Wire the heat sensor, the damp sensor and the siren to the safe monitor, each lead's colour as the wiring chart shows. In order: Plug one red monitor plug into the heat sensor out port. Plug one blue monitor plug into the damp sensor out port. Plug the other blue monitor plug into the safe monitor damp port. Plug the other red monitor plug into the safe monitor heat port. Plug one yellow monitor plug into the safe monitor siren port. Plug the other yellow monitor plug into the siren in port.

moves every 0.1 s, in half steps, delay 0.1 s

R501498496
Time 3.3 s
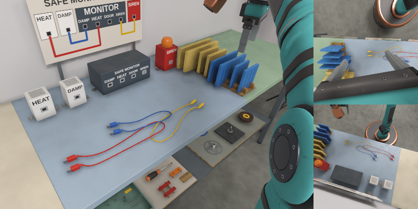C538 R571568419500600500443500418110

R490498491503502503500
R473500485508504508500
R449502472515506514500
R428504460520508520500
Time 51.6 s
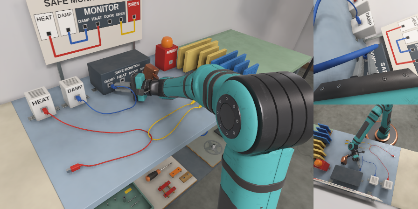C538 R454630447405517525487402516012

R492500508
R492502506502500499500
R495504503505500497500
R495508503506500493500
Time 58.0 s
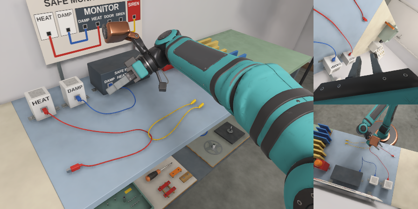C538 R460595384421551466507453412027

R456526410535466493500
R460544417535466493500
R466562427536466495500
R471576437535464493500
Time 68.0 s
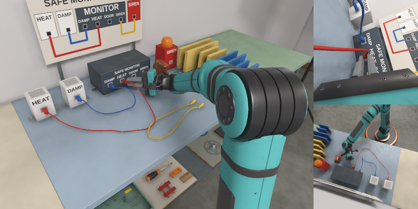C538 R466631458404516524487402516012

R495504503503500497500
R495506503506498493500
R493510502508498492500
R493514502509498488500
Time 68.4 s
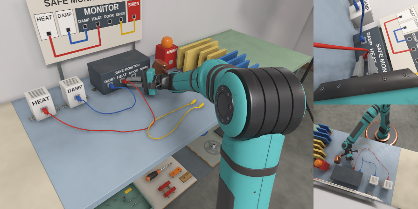C538 R465631459404517524486402514012

R493516502507498487500
R493514502505498489500
R491514504504500491500
R491506504502500494500
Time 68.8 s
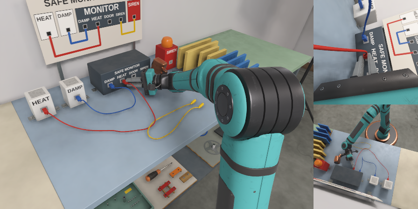C538 R465633459405520524481402509013

R491502504
R488502505
R488502507
R488502507
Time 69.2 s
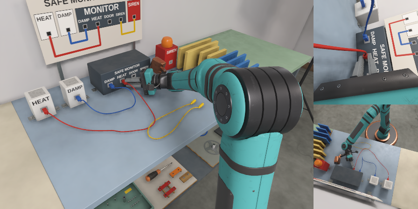C538 R464633459405522523480402508013

R487502509
hold
R488502507
hold
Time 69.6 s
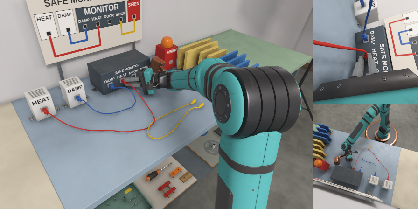C538 R463633460405522523480402508013

hold
R491504504
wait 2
R491502504
hold
R491502504
hold
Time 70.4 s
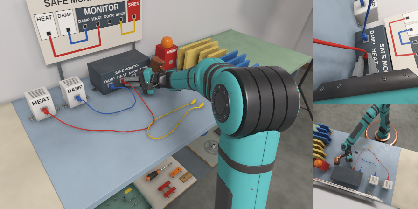C538 R463633461405522523479402508013

R491504504
hold
R491504504
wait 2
R496502501
R501502498
R501500496
hold
R501502496
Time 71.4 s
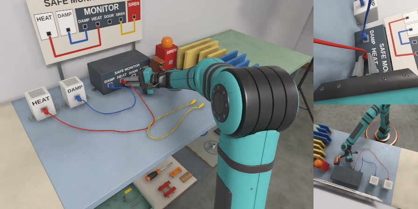C538 R463633461405521523480402508013

hold
hold
R501502496499500496514
hold
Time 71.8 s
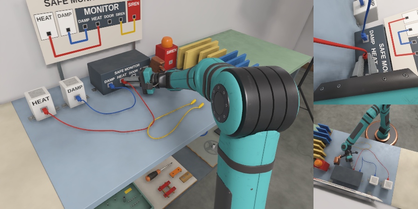C538 R463632461405521524480402508013

R501502496
hold
R509496496
R520494495
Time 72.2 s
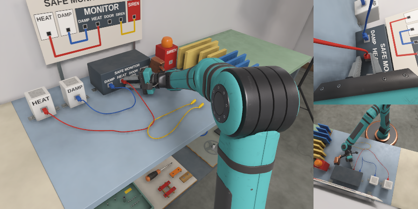C538 R463633461406523524478403508027

R537488491499502496500
R551482487499506487500
R559472480499512479500
R561464473499516471500
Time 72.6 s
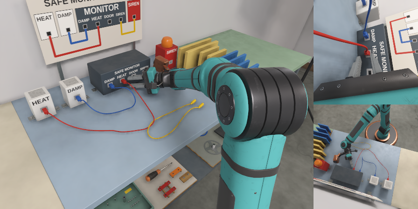C538 R469632460407527525475404509027

R561456466500520463500
R563450465499522458500
R564448463497524456500
R566446464498526454500
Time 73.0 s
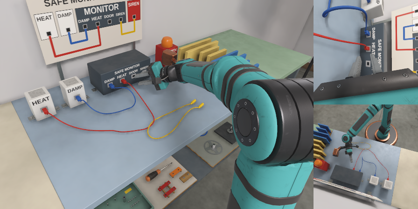C538 R479625455417544534458410514027

R567448464498526454500
R569448465498526454500
R573454466498526454500
R575462466498526454500
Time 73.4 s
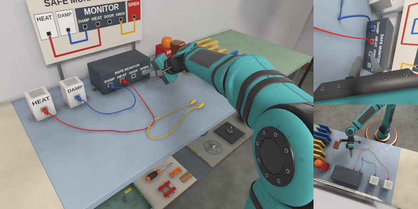C538 R490618449436563544439424522027

R578472465498524454500
R580482463498524454500
R581488461498524452500
R581492461498526452500
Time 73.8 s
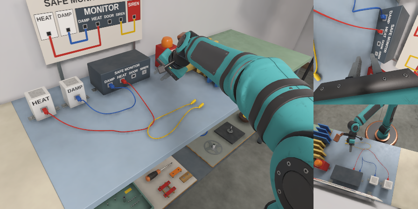C538 R502614444460577550426441532027

R581496461498526452500
R583502462498526454500
R581510461498524454500
R578518463496524453500
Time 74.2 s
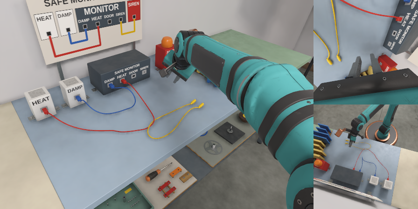C538 R515613438489584553419461544027

R576524464496524453500
R573534468496526453500
R565540474497524456500
R556542486498522460500
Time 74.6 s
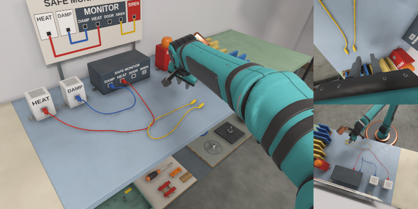C538 R527618433517584551418483555027

R545542495498518468500
R534540505498512477500
R525532509498508483500
R517520507
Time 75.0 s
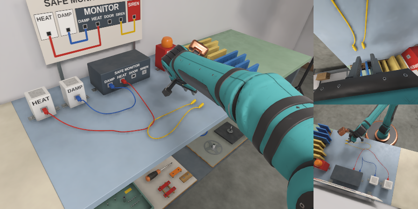C538 R534624433535580548422497563027

R509512504
R506504502
hold
R502498499500502500500
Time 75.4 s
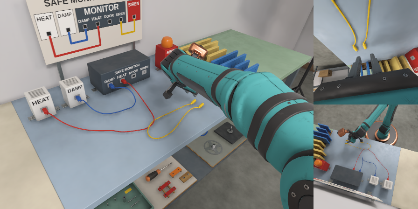C538 R536627434539579548423499564027

R501498498
hold
hold
hold
R507512504502498499500
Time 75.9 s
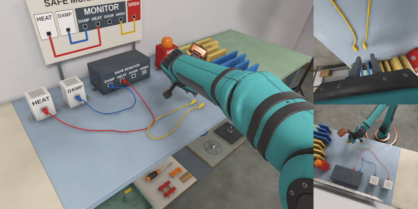C538 R536627434539579547423499564027

R513530512503498497500
R520550520506496493500
R521562524506496493500
R518560519
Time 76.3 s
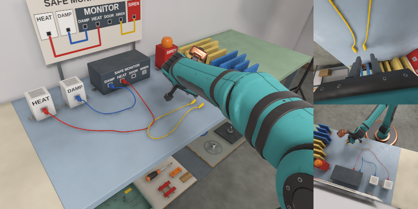C538 R538631436540578549423500564027

R513550514503498497500
R509534506
R505520503502500499500
hold
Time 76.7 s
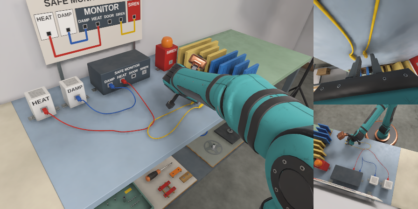C538 R540640439541576551422500562027

hold
R501500498
hold
hold
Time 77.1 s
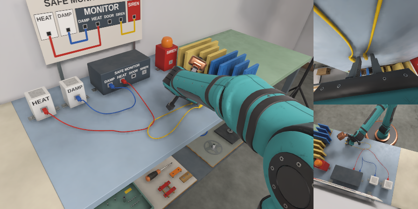C538 R540642439541575551422500563027

hold
hold
R501496498500500500473
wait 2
R501498496
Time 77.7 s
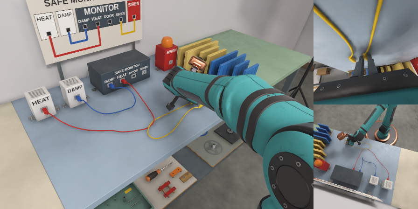C538 R540642439541575551422500563011

R501490496
R501474496
R501452498498494501500
R498436499495484503500
R491426502491472504500
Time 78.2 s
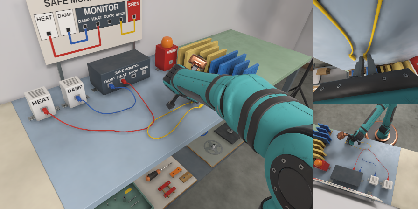C538 R540639439541576551422501562011

R486424505488462505500
R477424510488456505500
R468430518488452505500
R458440526490450506500
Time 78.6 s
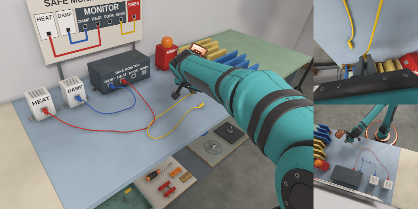C538 R538627440530580553412502547011

R449452536492450506500
R445464543495448505500
R442476549497448505500
R441486552498448506500
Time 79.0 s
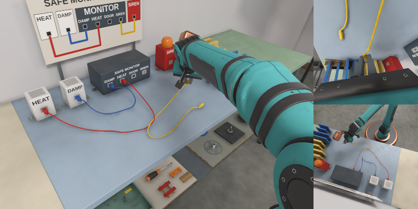C538 R531619445513583554402502520011

R440494554500448506500
R440498554503448505500
R440504554505448505500
R442506553507448504500
